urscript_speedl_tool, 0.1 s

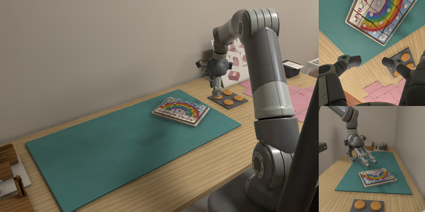R 261 638 1238, -5 99 10, 0 -10 99, 48, tips 0 -37 158, 30 124 158, 0 34 161, -30 125 157. Base. Camera 806, 0 51 86, 100 0 0

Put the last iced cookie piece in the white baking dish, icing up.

speedl(in_tool([-0.055, -0.134, -0.123, 0.01, -0.04, -0.01]), a=5)
rq_move(176)
set_thumb([0.000, 0.000, 0.000])
set_index([0.000, 0.000, 0.000])
set_middle([0.000, 0.000, 0.000])
set_ring([0.000, 0.000, 0.000])
set_base([0.000, 0.000, 0.00])
